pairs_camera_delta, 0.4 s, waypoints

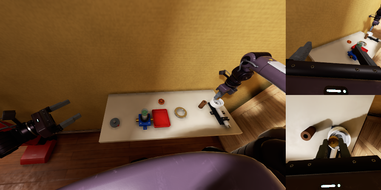R 523 11 672, 2 60 80, 94 -29 20, 27. L -321 63 438, 65 -47 60, 76 46 -47, 110. Base. Camera 641, 0 -63 -78

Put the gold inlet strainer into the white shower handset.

R: position x=+22 y=+13 z=+6 rotation rx=-2.1 ry=-0.2 rz=+1.4 grip=-26 | L: position x=+0 y=+0 z=+0 rotation rx=+0.1 ry=+0.1 rz=+0.0 | base forward=+0 left=+0 turn_left=+0.0
